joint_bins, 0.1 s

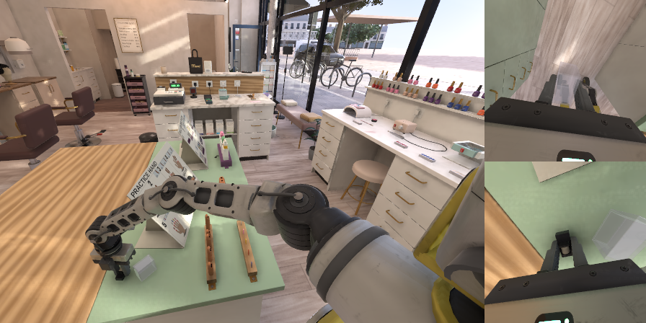R joints 70 57 -114 36 -61 59 -86, 427 -595 14, 0 0 -100, -85 53 0, 23. L joints 96 37 -105 97 93 -78 52, 459 154 182, 0 0 -100, -13 -99 0, 33. Torso joints 457. Base. Camera 274 -47 696, -42 -75 -51, -88 48 2

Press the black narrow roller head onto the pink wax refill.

129 129 128 129 127 128 129 0 128 128 128 128 128 128 128 0 128 128 128 128
